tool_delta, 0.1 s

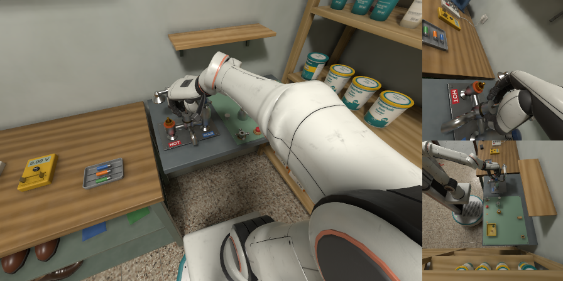R -96 441 529, 1 95 31, -87 -15 46, 37, tips 21 38 176, 35 97 179, 8 96 179, -14 61 80, -31 59 72. Base. Head -17 49. Camera 1416, 0 75 66, 100 0 0

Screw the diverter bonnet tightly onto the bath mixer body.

R492494502500500500499t500501499i500500500m500499500r501500500l499500500 B500500500
